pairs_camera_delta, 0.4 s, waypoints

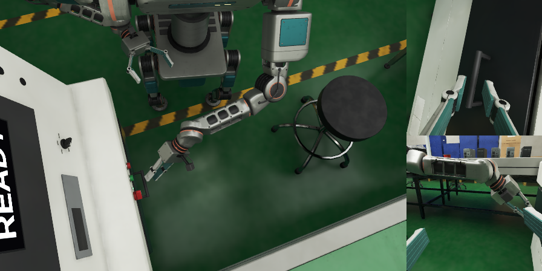R -186 -244 1343, 58 81 -11, -76 48 -43, 144. L -200 161 1348, -60 66 45, -62 -4 -78, 30. Camera 1906, 9 -30 -95

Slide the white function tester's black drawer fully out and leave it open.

R: position x=+0 y=+0 z=+0 grip=+1 | L: position x=-35 y=+40 z=+26 rotation rx=-0.1 ry=+0.0 rz=-0.2
